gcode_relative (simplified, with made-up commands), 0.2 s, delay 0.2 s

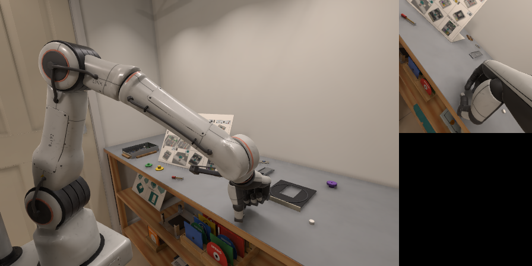R 397 -396 14, 7 1 -100, 99 13 7, 8, tips 25 45 155, 25 88 157, 9 62 105, -14 57 94, -31 56 84. Base. Camera -138 -609 419, 81 54 -23, 54 -84 -7

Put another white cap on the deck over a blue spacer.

G91 G1 X0.3 Y0.0 Z-2.8 A0.0 B0.0 C0.0 S7.9
